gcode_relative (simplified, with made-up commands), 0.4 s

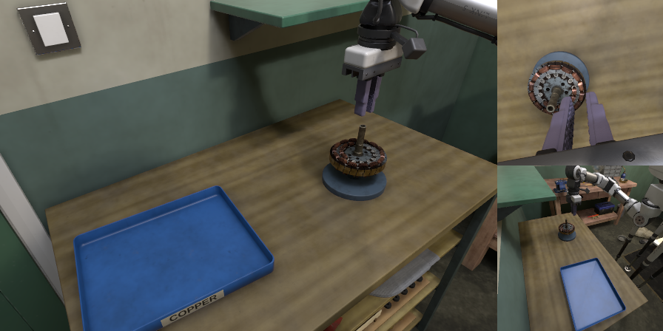R 711 -77 237, -1 1 -100, -35 94 1, 16. Base. Camera 202 284 522, 79 -18 -58, -26 -97 -5

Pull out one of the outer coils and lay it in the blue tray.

G91 G1 X12.0 Y-13.1 Z-1.4 A0.1 B-0.1 C1.5 S15.7
